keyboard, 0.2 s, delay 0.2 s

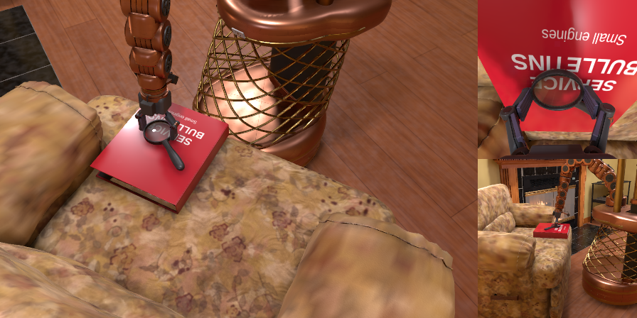R -212 827 662, -6 98 -17, 94 0 -34, 82. Camera 1369, 1 82 57, 100 -1 0

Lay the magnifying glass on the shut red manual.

> r1 w1 z14
